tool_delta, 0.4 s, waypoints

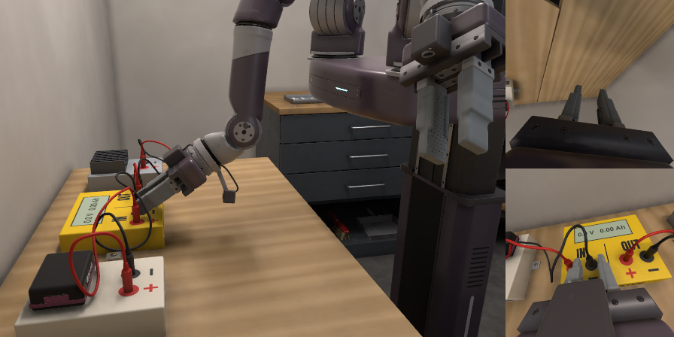R -201 296 735, -82 55 -16, -21 -2 98, 31. L 183 98 385, -19 77 -61, 50 -46 -73, 31. Base. Camera 1215, 0 30 95, 100 0 0

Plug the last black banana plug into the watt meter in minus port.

R512502476501500501500 L500500499 B500500500
